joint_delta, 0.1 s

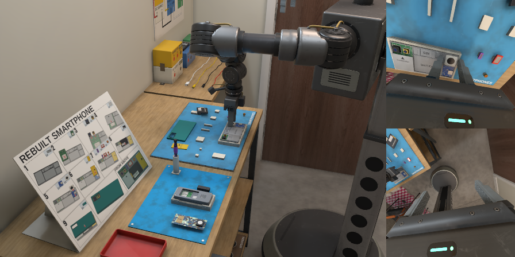R joints 170 16 -147 126 -31 50 -173, 376 -204 1234, 0 0 -100, 0 -100 0, 110. L joints 93 25 -119 119 -64 -11 15, 421 183 855, 0 0 -100, 25 -97 0, 36. Torso joints 756. Camera -197 1481 1644, 45 -74 -50, -85 -53 0

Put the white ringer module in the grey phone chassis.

L500499500499500500500505
